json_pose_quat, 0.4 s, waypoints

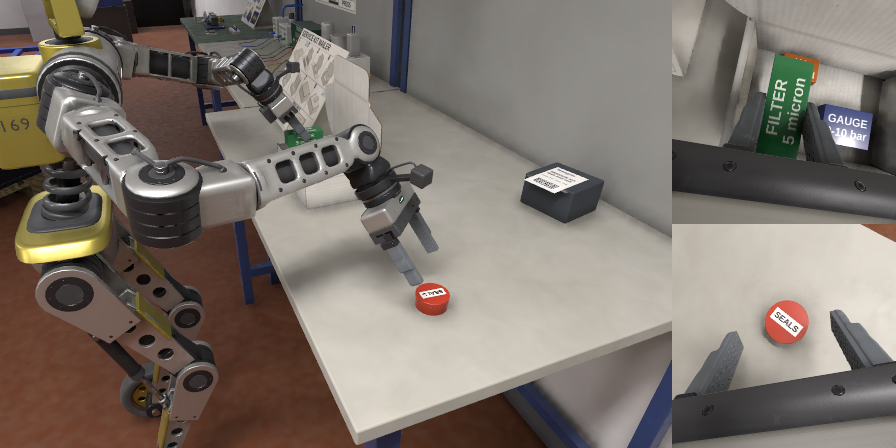R 513 -494 85, 40 -41 -82, -71 -71 0, 86. L 487 55 113, 57 0 -82, 1 -100 0, 35. Base. Camera 168 -1020 528, 30 80 -52, 93 -36 -1
{"right": {"position": [0.513, -0.494, 0.085], "rotation": [0.116, 0.881, -0.365, 0.278], "gripper": 0.086}, "left": {"position": [0.487, 0.055, 0.113], "rotation": [0.001, -0.954, -0.003, -0.301], "gripper": 0.035}, "base": [0.000, 0.000, 0.000]}

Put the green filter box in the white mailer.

{"right": {"position": [0.525, -0.506, 0.034]}, "left": {"position": [0.488, 0.055, 0.045], "rotation": [0.001, -0.953, -0.004, -0.302], "gripper": 0.026}}
